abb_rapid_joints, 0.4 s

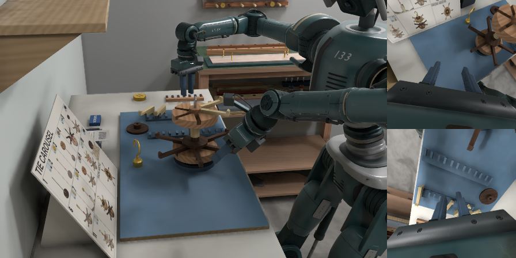R joints 83 78 -81 103 -90 91 -93, 415 -413 153, 0 2 -100, 88 47 1, 23. L joints 121 52 -125 127 -103 36 33, 446 113 196, 43 -47 -78, -74 -67 -1, 52. Torso joints 444. Base. Camera 759 1068 756, -22 -87 -44, -97 24 1
T_ROB_R: MoveAbsJ [83.0,77.6,-81.5,102.9,-89.9,91.5,-93.0], vmax, fine, tool0;
T_ROB_R: g_MoveTo 22.9;
T_ROB_L: MoveAbsJ [120.6,52.5,-125.5,127.0,-102.8,35.7,32.9], vmax, fine, tool0;
T_ROB_L: g_MoveTo 52.4;
Set_torso [443.5];
Set_base [0.0,0.0,0.0];

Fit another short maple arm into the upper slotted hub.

T_ROB_R: MoveAbsJ [80.1,79.4,-82.1,96.7,-90.9,87.9,-84.0], vmax, fine, tool0;
Set_base [0.1,0.0,0.0];
